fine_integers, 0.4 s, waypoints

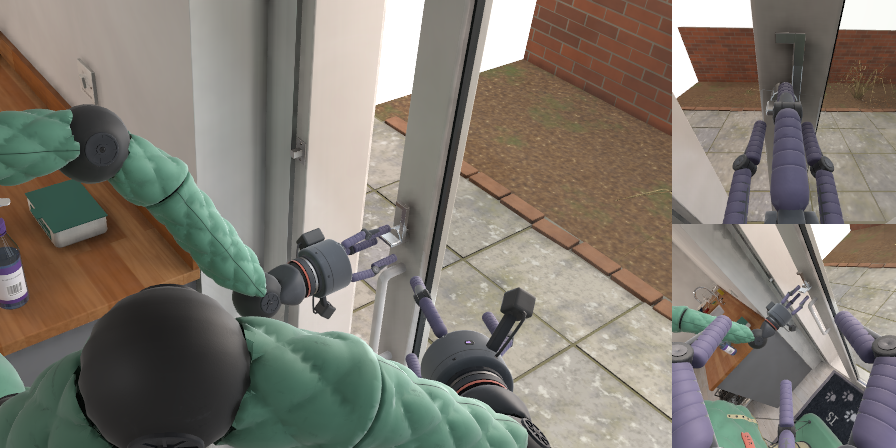R 491 -209 1416, 49 84 -24, 86 -50 3, 102. L 701 115 1216, 100 0 -1, 0 -88 48, 46. Camera -34 -643 2041, 51 61 -60, 80 -60 7
49139,-20938,141562,-18006,-10590,-14361,10194,70058,11472,121584,19484,4941,19369,4587

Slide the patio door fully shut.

49011,-20950,141609,-18007,-10604,-14378,10197,66581,10942,117372,21376,3530,19371,5287
